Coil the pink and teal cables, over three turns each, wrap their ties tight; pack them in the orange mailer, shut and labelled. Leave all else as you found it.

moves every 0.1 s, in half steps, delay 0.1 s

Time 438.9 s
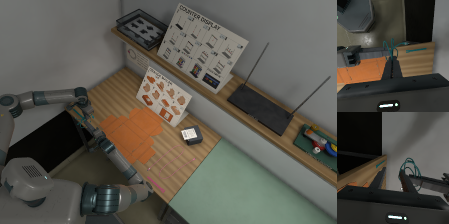C555 R397836448433521571488402518050e500841341 L399822452494600505423492563003e328740411

R509496505508494497500 L500496497494500492500
R509496505506494495500 L500496497494502492500
R508496504506494495500 L499498496494502492500
L498498497
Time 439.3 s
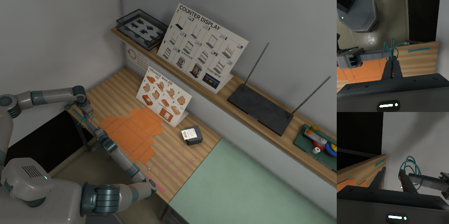C555 R399836449431520569485402513050e505838343 L400822452499600501423498564003e327741410

R503498500
hold
hold
hold
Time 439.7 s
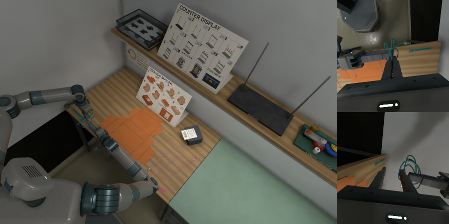C555 R400836450430519568484402511050e507836345 L399822452501600500423501564003e325741410

hold
hold
R496498498
L496498498
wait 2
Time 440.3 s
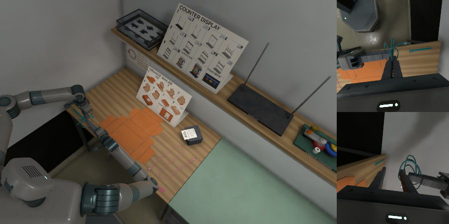C555 R399836450430519568484402511050e507837345 L399822452501600500423501564003e325742410

hold
R497488490e506494505 L500498497
R495478481e504496502
R492472481e498498501
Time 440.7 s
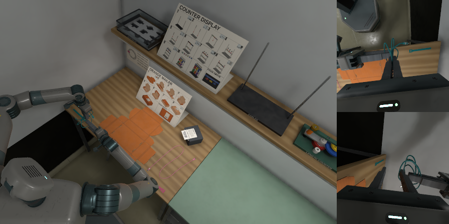C555 R399835449430519568484402511050e507837345 L399822452501600500423501564003e325742410

R487474487e491502505
R482482499e483502514
R477490510e479502519
R478498514e480502520
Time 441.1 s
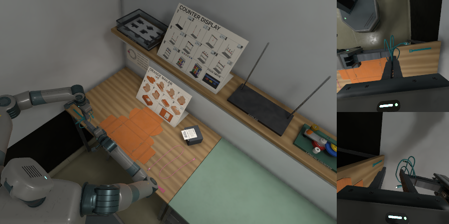C555 R397832448430520568484402511050e506837345 L399822452501600500423501564003e325741410

R484504515e485500517
R497516515e495496514
R509528518e506492511
R517534522
